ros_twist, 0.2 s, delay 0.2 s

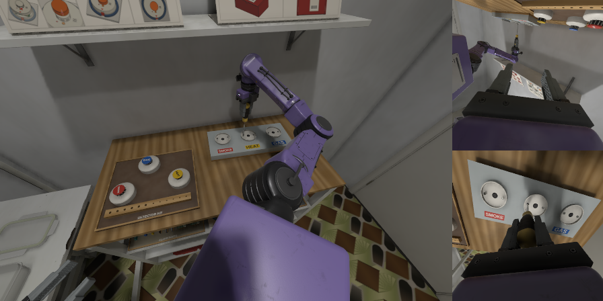R 291 -670 210, 0 0 -100, -45 -89 0, 30. L 396 81 194, 0 -100 -6, 100 0 0, 60. Base. Head -62 49. Camera 86 -68 646, 30 -58 -75, -89 -46 0

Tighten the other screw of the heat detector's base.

right_twist: {linear: {x: -0.007, y: -0.003, z: 0.000}, angular: {x: 0.02, y: 0.03, z: -1.04}}
right_gripper: {position: 0.020}
left_twist: {linear: {x: 0.000, y: 0.000, z: 0.000}, angular: {x: 0.00, y: 0.00, z: 0.00}}
left_gripper: {position: 0.060}
cmd_vel: {linear: {x: 0.000, y: 0.000}, angular: {z: 0.00}}
head: {pan: 0.00, tilt: 0.00}
